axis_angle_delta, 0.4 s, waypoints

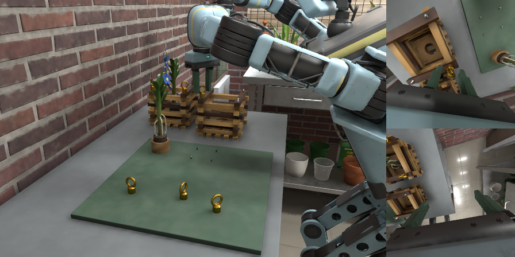R 533 -284 287, 0 0 -100, 0 -100 0, 110. L 529 56 164, 0 0 -100, 58 82 0, 40. Base. Camera 253 1067 433, 27 -89 -36, -96 -29 0

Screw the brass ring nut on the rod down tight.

right position: 0.0 0.0 0.0
left position: 0.0 0.0 0.0; rotation: 0.00 -0.01 1.00 54.3; gripper: 2.9
base: 0.0 0.0 0.0
